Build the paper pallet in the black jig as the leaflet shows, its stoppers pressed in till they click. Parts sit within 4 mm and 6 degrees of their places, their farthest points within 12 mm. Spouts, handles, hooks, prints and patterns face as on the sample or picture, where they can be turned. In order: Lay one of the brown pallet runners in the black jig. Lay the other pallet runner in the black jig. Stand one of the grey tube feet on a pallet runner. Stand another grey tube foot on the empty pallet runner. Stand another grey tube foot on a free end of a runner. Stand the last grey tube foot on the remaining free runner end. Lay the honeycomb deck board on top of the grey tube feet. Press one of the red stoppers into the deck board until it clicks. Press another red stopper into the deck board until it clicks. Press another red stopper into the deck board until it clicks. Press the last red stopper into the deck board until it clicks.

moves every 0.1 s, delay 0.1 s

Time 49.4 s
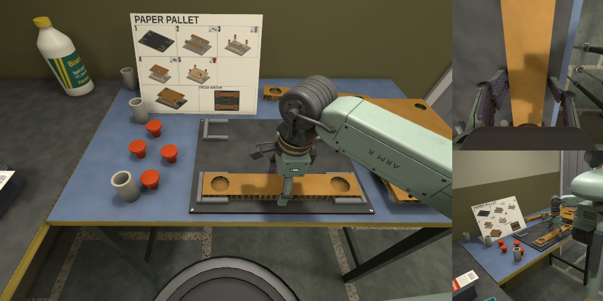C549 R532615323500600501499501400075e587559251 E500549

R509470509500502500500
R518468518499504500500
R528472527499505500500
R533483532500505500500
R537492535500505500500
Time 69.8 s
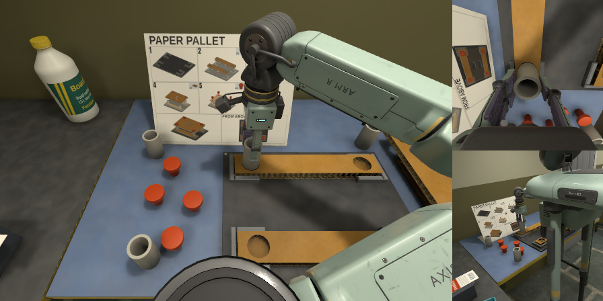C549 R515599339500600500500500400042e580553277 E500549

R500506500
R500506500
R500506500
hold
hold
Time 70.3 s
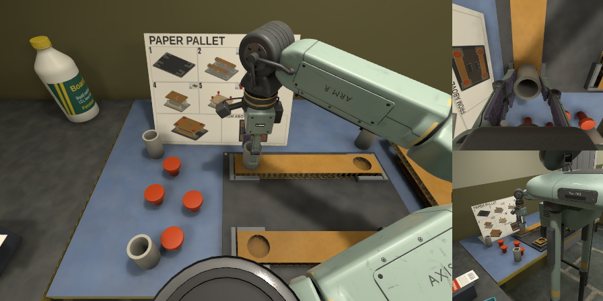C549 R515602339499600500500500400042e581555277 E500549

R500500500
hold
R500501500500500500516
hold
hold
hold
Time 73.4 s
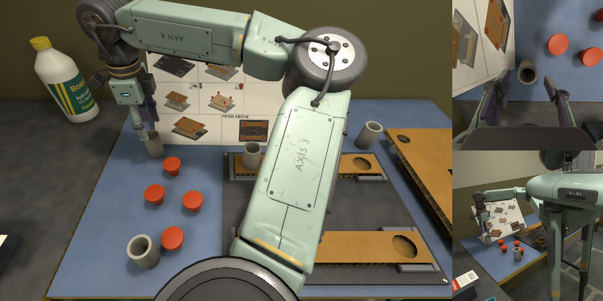C549 R449596355500600500500500400061e533543324 E500549

R501514500
R501521500
R500523501500500501500
R500520500
R500515500500500500479
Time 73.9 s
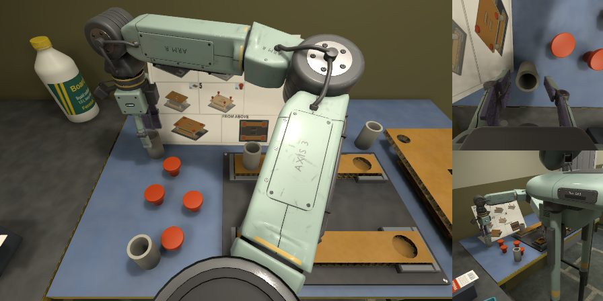C549 R449603355500600500500500400061e534546324 E500549

R500508500
R500504500
hold
hold
R500500500
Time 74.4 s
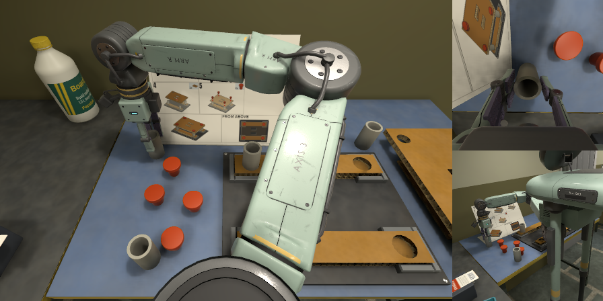C549 R449608355500600500500500400042e535548325 E500549

hold
R500500500500500500496
hold
hold
R501489499500499500500
R504477496500497500500
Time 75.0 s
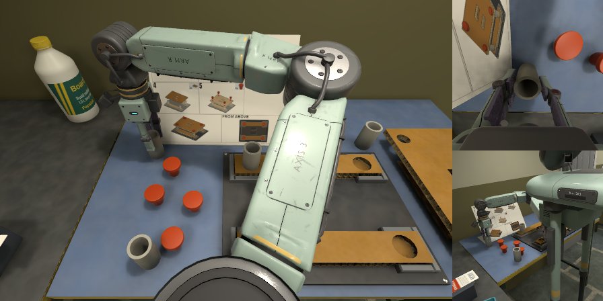C549 R449607355500600500501500400042e535548325 E500549

R513465488500491500500
R522461480500485500500
R531465473500482500500
R535473468499482500500
R533485469499484500500
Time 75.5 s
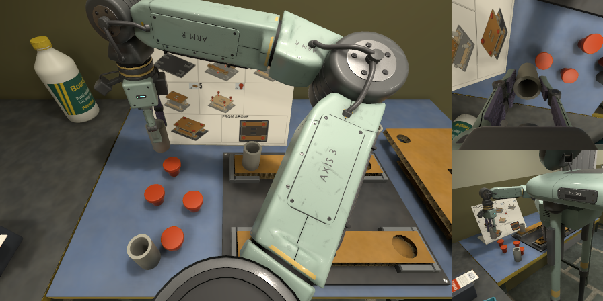C549 R461589344499600501525501403042e547543316 E500549

R529495473499487499500
R519505483499492499500
R509510492499496499500
R502508497
R500503499
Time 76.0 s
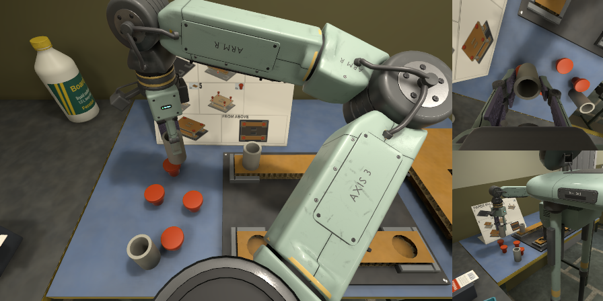C549 R470590336500600500538500407042e555545310 E500549

hold
hold
B497497500
B489491500
B478482500
B467473500
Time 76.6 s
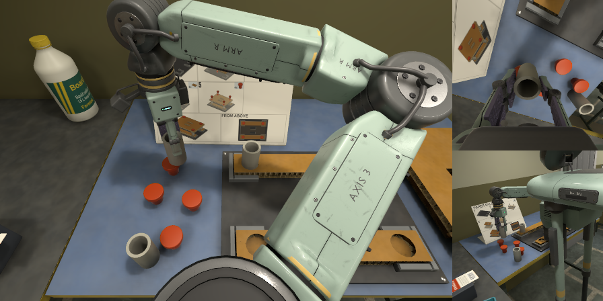C549 R470591336500600500538499407042e555545310 E500549

B460467500
B457463500
B459465501
B463469501
B470475500
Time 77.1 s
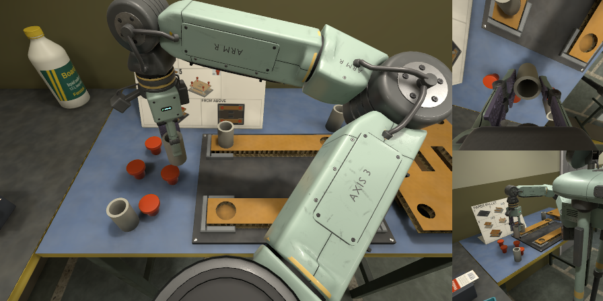C549 R470590336500600500537500407042e556546308 E500549

B481484500
hold
hold
hold
hold
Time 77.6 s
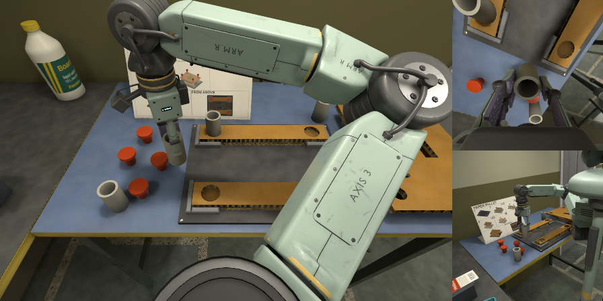C549 R470590336500600500538500407042e555545310 E500549

hold
hold
R501500499
R506500494
R513500488
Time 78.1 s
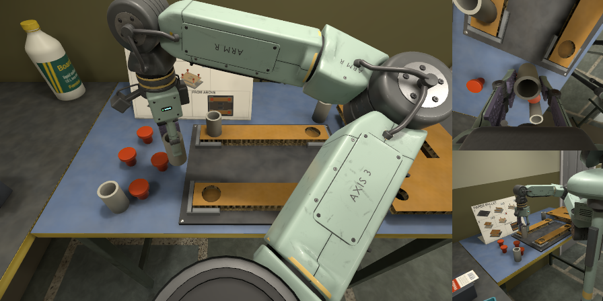C549 R471590335500600500538500407042e556546310 E500549

R523500480
R530501474
R532502471
R531504471
R526506476
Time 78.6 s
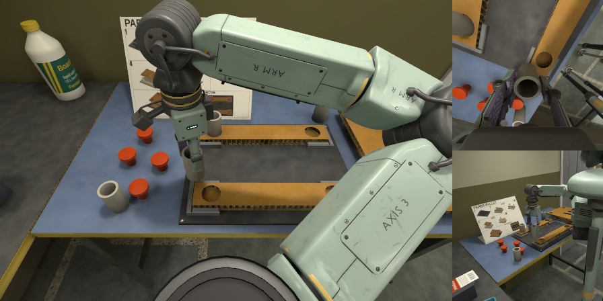C549 R485591322500600501537501407042e569550296 E500549

R521509481
R513511489
R505510496
R501507499
hold
